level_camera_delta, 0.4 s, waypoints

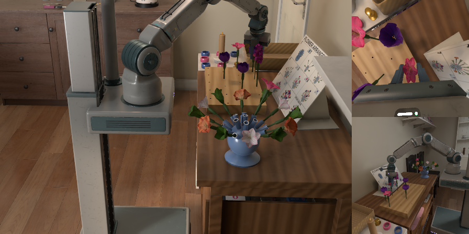R 375 733 2072, 7 98 16, 90 1 -43, 34. Base. Camera 889, 0 45 89, 100 0 0

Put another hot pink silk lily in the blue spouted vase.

R500469499500500500489 B500500500
